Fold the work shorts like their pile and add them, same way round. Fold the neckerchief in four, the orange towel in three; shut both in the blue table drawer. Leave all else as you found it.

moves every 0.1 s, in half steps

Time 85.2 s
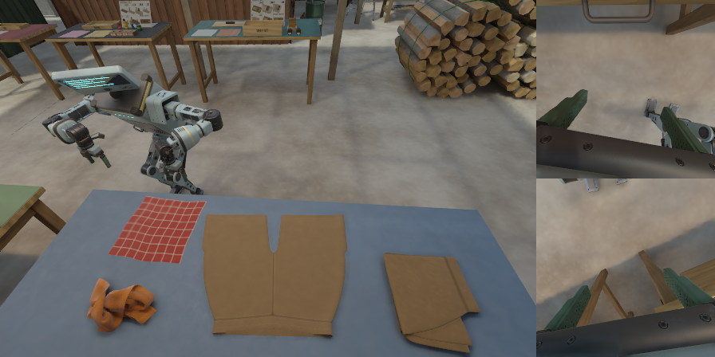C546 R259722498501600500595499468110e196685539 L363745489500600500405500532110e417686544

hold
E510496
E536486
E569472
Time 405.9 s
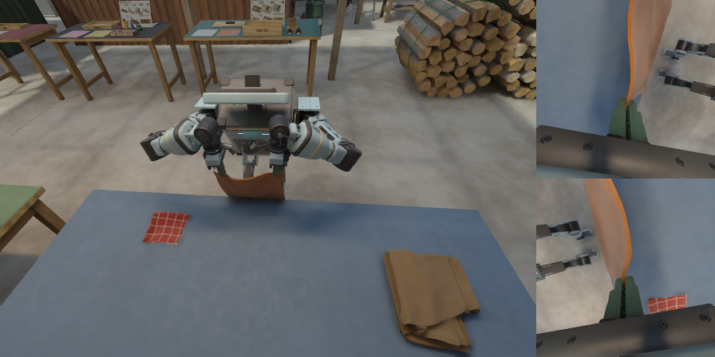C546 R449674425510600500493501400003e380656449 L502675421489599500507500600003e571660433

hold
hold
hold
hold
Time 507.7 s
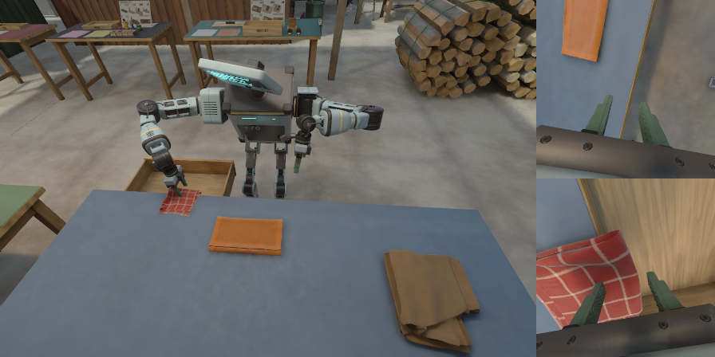C546 R384733455514599498509500600063e344659524 L526697450479589460507542591040e610655491

R500498504476500502500
R501500502471500505503
R503504501467502507500
R503508501467502507500
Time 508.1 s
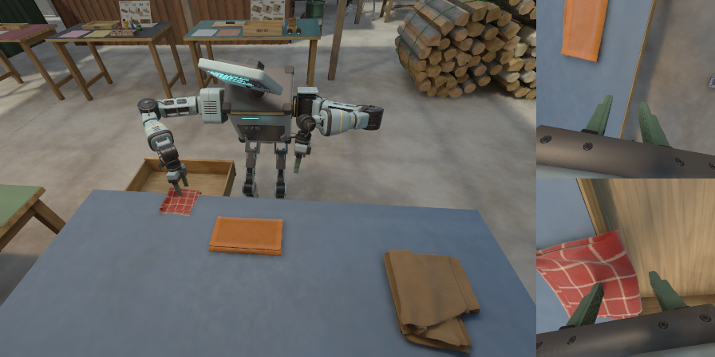C546 R384733456510597478509521597069e341662533 L526697450479589460507542591040e610655491

R501510502466500505500
R500510500466500505503
R501510497467502507500
R501510497467502507500
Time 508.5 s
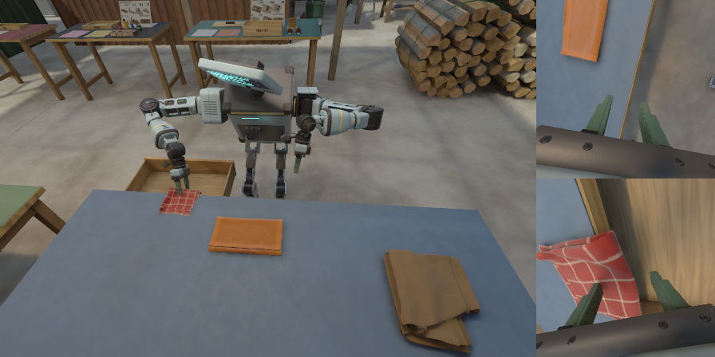C546 R384735456505587452508548587072e338666542 L526697450479589460507542591040e610655491

R500506496467502507500
R500506496467504507500
R501506493466504505500
R501508493466502505500
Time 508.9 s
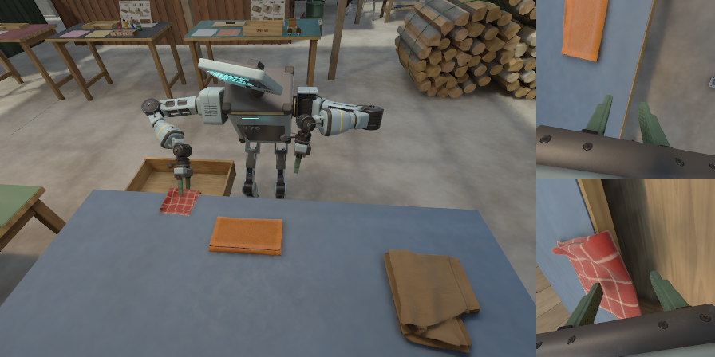C546 R384737455500573432508568573072e338670548 L526697450479589460507542591040e610655491

R499506494467502507500
R500506496467504507500
R500506496465504508500
R502504495467504507500
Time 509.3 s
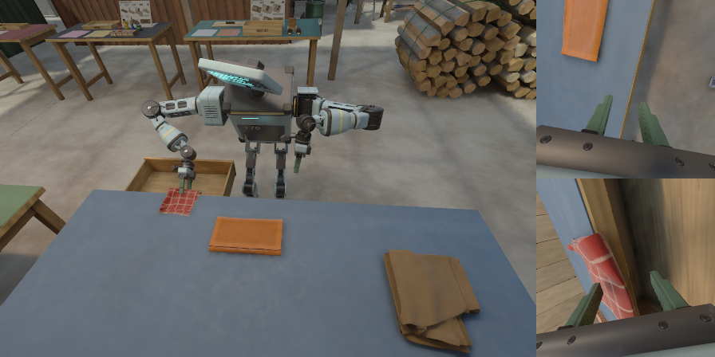C546 R384738454495556418506583556072e338672547 L526697450479589460507542591040e610655491

R502504495473502506500e501502474
R502502496480502505500
hold
R500500500497500499500
